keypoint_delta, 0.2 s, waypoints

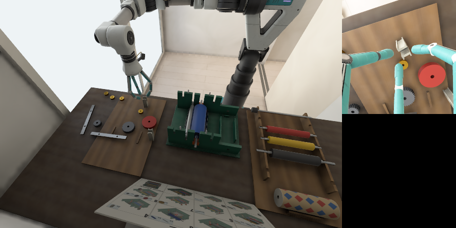R -172 550 578, 6 100 0, 51 -3 -86, 31, tips 0 -18 200, 27 16 200, -15 8 201. Base. Camera 644, -3 77 63, 100 4 0

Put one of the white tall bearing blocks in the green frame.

R500500500504500494496500506t500507499i502501500m506497499 B500500500
